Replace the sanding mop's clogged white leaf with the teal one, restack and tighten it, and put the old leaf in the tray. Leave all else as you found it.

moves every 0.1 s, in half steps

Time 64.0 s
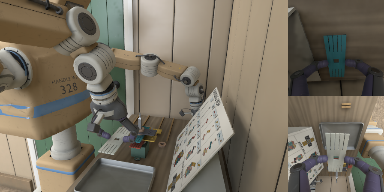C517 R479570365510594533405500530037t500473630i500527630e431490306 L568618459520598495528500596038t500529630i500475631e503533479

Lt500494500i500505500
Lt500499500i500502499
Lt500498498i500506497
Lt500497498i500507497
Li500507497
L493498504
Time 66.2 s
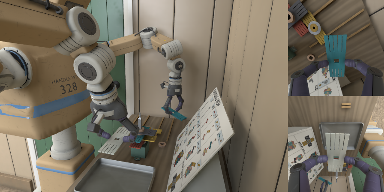C517 R479570365510594533405500530037t500473630i500527630e431490306 L532589463500600501576499565037t500529630i500475631e503502505

L454470458494568499500
L455470460494568499500
L452468457494568499500
L448466452496566500500
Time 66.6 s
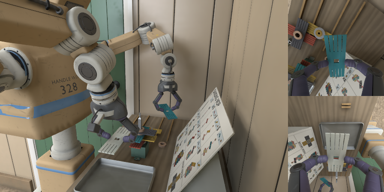C517 R479570365510594533405500530037t500473630i500527630e431490306 L523584454501600497597499523037t500529630i500475631e501496503

L440462443496558500500
L433456436493550500500
L426452431487538501500
L424450430483530504500
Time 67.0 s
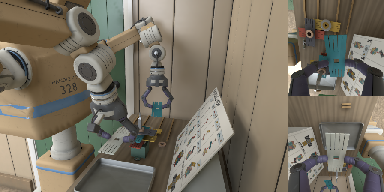C517 R479570365510594533405500530037t500473630i500527630e431490306 L509575440500600491599499490037t500529630i500475631e499491499

L430456431483524504500e490480480
L437462431483522504500e491484475
L447476434486518504500
Rt500504498i500495499 L459490443490512504500
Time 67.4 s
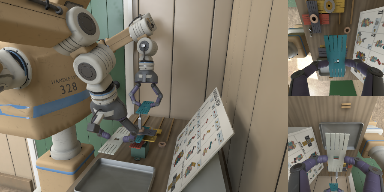C517 R479570365510594533405500530037t500473630i500527630e431490306 L497569426495598481597500475037t500529630i500475631e497488493

L464502459
L469506474
L480506491
hold
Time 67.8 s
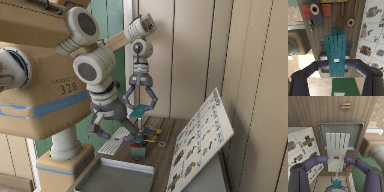C517 R479570365510594533405500530037t500473630i500527631e431490306 L493570421495598481597500474037t500529630i500475631e497489488

hold
hold
hold
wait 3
L499498506
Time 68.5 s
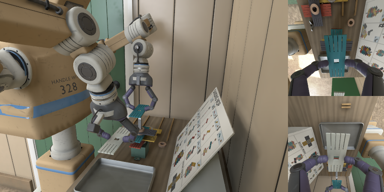C517 R479570365510594533405500530037t500473630i500527631e431490306 L493570421495598480597500474037t500529630i500475631e497489488

hold
hold
hold
L499506503
L498516504
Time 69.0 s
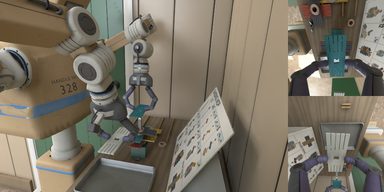C517 R479570365510594533405500530037t500473630i500527631e431490306 L493571421495598480597500474037t500529630i500475631e498489488

L498526504
L499532503
L499536503
L498538504
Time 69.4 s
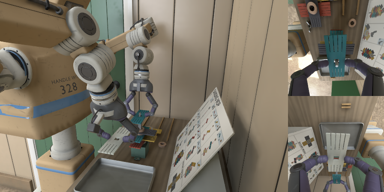C517 R479570365510594533405500530037t500473630i500527631e431490306 L493576421494598480597500474037t500529630i500475631e499493487

L498542504
L498544504
L498538504
L498530504
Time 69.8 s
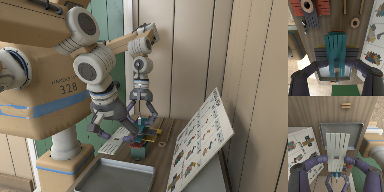C517 R479570365510594533405500530037t500473630i500527631e431490306 L493586421494598480597500474037t500529630i500475631e501499486

hold
L498502504
hold
hold
Lt500498499i500503499
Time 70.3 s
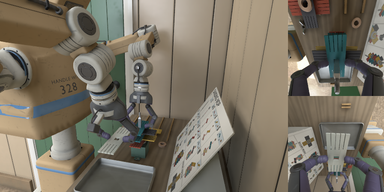C517 R479570365510594533405500530037t500473630i500527631e431490306 L493588421495598480597500474037t500529630i500475631e502500486

Lt500499500i500500501
Rt500503499i500494497 Lt500502500i500498500
Lt500505501i500495500
L498498501i500495500
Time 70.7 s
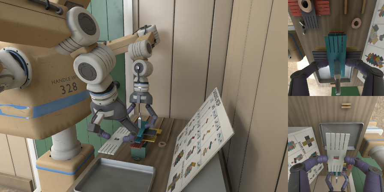C517 R479570365510594533405500530037t500473630i500527630e431490306 L493589421495598480597500474041t500531631i500473631e502500486

Lt500502500i500495500
L498488501t500500499
L499472503t500499499
L505462511499502498500e492472514
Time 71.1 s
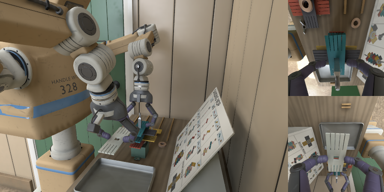C517 R479570365510594533405500530037t500473630i500527630e431490306 L493586421495598480597500474047t500533630i500469631e501499486

L512464523500506500500
L525472539502522499500
L537478555506546498500
L542484563508564495500
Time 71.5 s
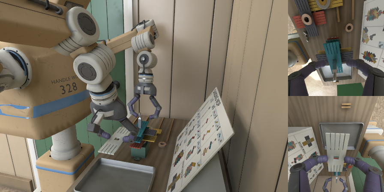C517 R479570365510594533405500530037t500473630i500527630e431490306 L498581428493598483591500459047t500532630i500468631e500494493

L542486563512576492500
L543492556511582491500
L546500549510584489500
L545518530507582489500e492488472
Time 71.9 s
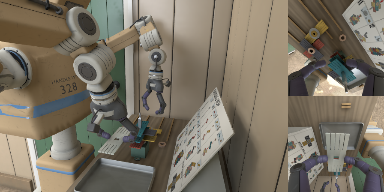C517 R479570365510594533405500530037t500473630i500527630e431490306 L507579440492599494555500417047t500532630i500468631e498490494

L545540507506580487500
L539560487504572488500
L530576476502558489500
L519588478500540493500
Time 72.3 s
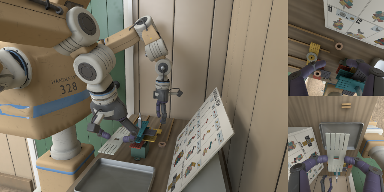C517 R479570365510594533405500530037t500473630i500527630e431490306 L516591439498600500508501400047t500532630i500468631e499493484

L508592486
L500578493498504497500e519570485
L496558498
L496534500
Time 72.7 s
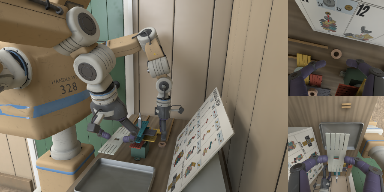C517 R479570365510594533405500530037t500473630i500527630e431490306 L517607436499600500500500400047t500532630i500468631e502506480

L497514502
hold
hold
hold
hold
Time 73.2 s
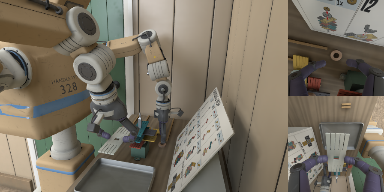C517 R479570365510594533405500530037t500473630i500527630e431490306 L517609436500600500500500400047t500532630i500468631e502507480

L501514502
L503530501
L501536502e505540492
L499528503e506536501
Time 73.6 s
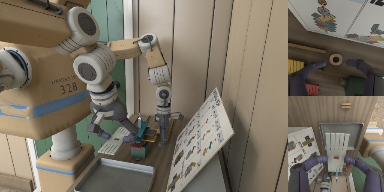C517 R479570365510594533405500530037t500473630i500527630e431490306 L518615436499600500500500400047t500532630i500468631e503511479

L498522504
L499518503
L498510501
hold
